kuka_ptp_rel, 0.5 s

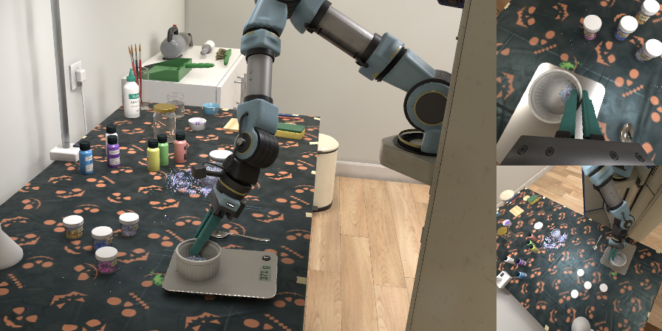R joints 56 56 48 127 -126 41 -67, 659 -293 48, 45 -19 -87, -41 -91 -1, 8. Torso joints 661. Camera 1222 587 663, -57 -73 -38, -80 60 5

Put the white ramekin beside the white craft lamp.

PTP_REL {A1 1.42, A2 -3.65, A3 1.20, A4 0.38, A5 4.15, A6 -2.21, A7 -2.82}
GRIP(0.0)
SET_torso({t1 -1.1})
